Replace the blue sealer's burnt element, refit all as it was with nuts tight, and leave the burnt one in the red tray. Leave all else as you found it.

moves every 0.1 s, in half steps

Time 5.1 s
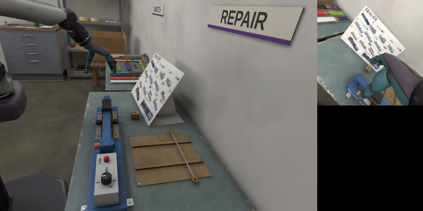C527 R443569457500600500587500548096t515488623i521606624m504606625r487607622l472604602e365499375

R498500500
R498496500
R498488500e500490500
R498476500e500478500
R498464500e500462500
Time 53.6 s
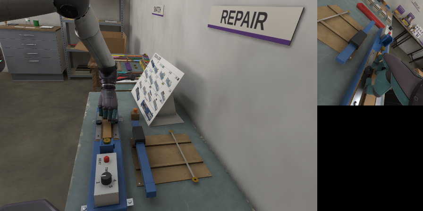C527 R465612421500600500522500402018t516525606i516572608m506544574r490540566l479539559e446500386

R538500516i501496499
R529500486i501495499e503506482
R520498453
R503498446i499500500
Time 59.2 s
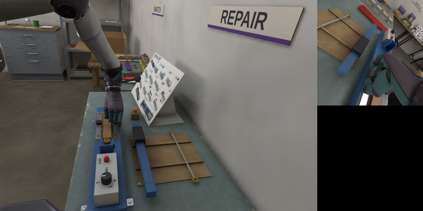C527 R470612416500600501522501403017t519524606i517569608m506544574r490540566l479539559e447499381

R455498491
R452502484t496501500
R453502480
R463504504498500500500t492504499
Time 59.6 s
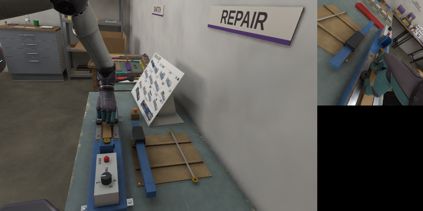C527 R463612415500600500523500403018t518523607i517569608m506544574r490540566l479539559e447497381

R477500539t495504498
R496500548t499501499
R516500529t502500500
R531500507
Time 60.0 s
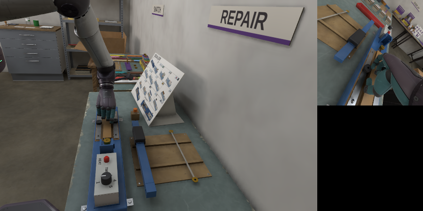C527 R463612421500600500522500403017t516525606i517570608m506544574r490540566l479539559e446499386

R540498504e502514498
R542498513i500498500
R538498514t500499500
R531498485i501496499
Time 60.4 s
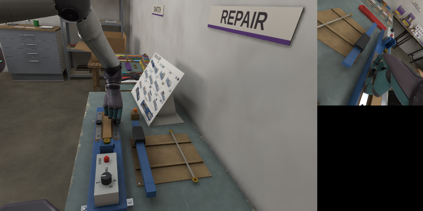C527 R470612423500600500522500402017t517525606i517570608m506544574r490540566l479539559e446501386

R520498453i501496499
R502498448i500499500
R481498469
R465498488i500501500
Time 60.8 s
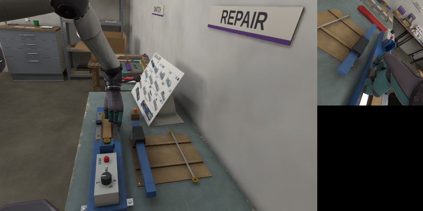C527 R470612416500600500522500403017t519524607i517568608m506544574r490540566l479539559e447499381

R455500491t499501500
R452500484
R455502481t494503499
R465502506t493504498
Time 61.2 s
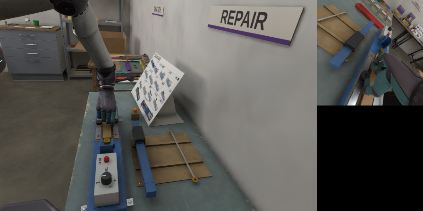C527 R463612415500600500523500403018t517523607i517569608m506544574r490540566l479539559e447498381

R477500539t495504498
R494500548t499501499
R514500529t502499500
R531500507
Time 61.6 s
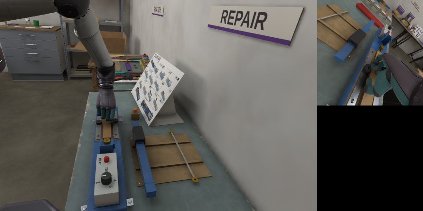C527 R463612421500600500522500403017t516525606i517570608m506544574r490540566l479539559e446499385

R542498503
R544498513i500498500
R538498514
R529498486i501496499
